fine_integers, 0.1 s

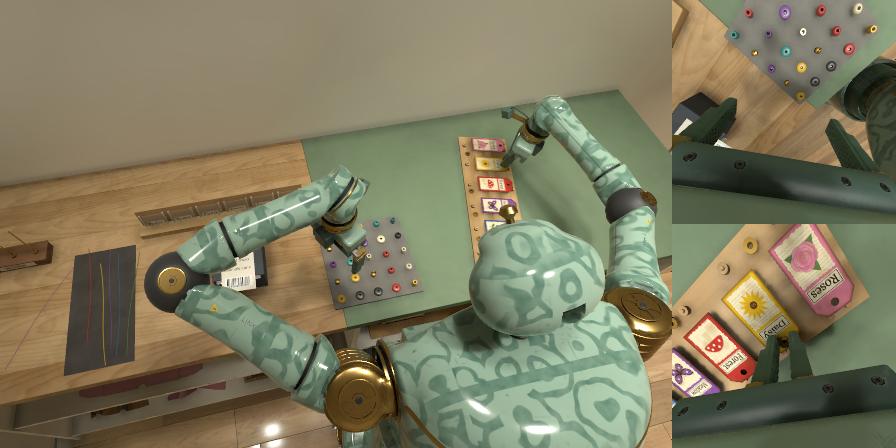R 654 -362 33, 11 12 -99, 75 -67 0, 13. L 400 202 184, 0 -1 -100, -86 -50 0, 110. Base. Camera 16 305 964, 49 -13 -86, -21 -98 2
65359,-36187,3306,-27977,-12507,-2321,1347,39977,20151,18381,27204,-15623,61,11000,0,0,0

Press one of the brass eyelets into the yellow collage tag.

65266,-36215,3182,-27977,-12507,-2320,666,39977,20155,18378,27204,-15622,62,11000,-3,0,0
